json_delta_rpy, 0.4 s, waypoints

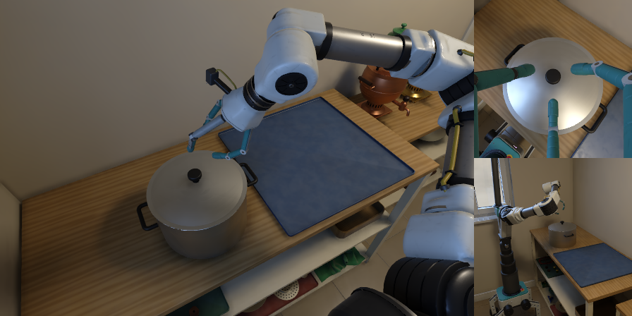R 518 -94 348, 51 36 -79, 18 -93 -30, 56, tips 0 -34 199, 30 17 200, -30 18 200. Base. Camera 64 70 799, 61 -33 -72, -51 -86 -4

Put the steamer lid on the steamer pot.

{"arm": {"position": {"x": -0.3, "y": -0.2, "z": 2.0}, "thumb": {"thumb_x": 0.0, "thumb_y": -0.1, "thumb_z": 0.0}, "index": {"index_x": -0.2, "index_y": 0.0, "index_z": 0.0}, "middle": {"middle_x": 0.4, "middle_y": -0.1, "middle_z": -0.1}}}
